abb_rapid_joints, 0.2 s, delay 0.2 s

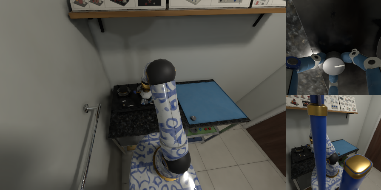R joints -16 32 -12 108 10 41 41, 500 51 96, 0 1 -100, 73 -68 0, 31, tips 0 -23 145, 20 12 145, -21 12 145. Torso joints 581. Base. Camera 15 141 761, 64 -9 -76, -13 -99 0
MoveAbsJ [-16.4,31.9,-12.5,108.3,10.5,40.8,40.9], vmax, fine, tool0;
g_MoveTo 31.5;
Set_thumb [0.0,-23.1,144.7];
Set_index [20.4,12.4,145.0];
Set_middle [-20.9,12.2,145.1];
Set_torso [580.6];
Set_base [0.0,0.0,0.0];

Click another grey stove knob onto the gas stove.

MoveAbsJ [-16.7,31.4,-12.6,108.3,10.3,41.3,41.1], vmax, fine, tool0;
g_MoveTo 16.6;
Set_thumb [0.0,4.5,129.1];
Set_index [-15.2,-7.7,119.4];
Set_middle [14.8,-7.9,119.4];
Set_base [0.1,0.1,0.0];
